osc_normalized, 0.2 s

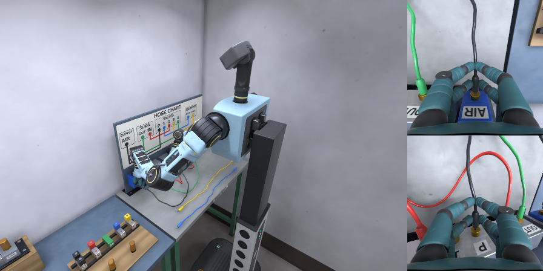R 464 11 93, -7 35 -94, -1 94 35, 0, tips 19 -7 132, 19 7 132, -19 12 131, -19 -11 131. L 468 255 95, -10 -1 -100, 2 100 -1, 0, tips 19 6 131, 19 -7 132, -19 -11 130, -19 12 130. Base. Camera -306 810 892, 50 -74 -45, -82 -58 4

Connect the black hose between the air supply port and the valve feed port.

[0.045, -0.006, 0.003, -0.001, 0.002, -0.010, 1.00, 0.000, 0.000, 0.000, 0.000, 0.000, 0.000, 0.000, 0.000, 0.000, 0.000, 0.000, 0.000, 0.047, -0.004, 0.004, 0.000, 0.000, 0.000, 1.00, 0.000, 0.000, 0.000, 0.000, 0.000, 0.000, 0.000, 0.000, 0.000, 0.000, 0.000, 0.000, 0.000, 0.000, 0.000]
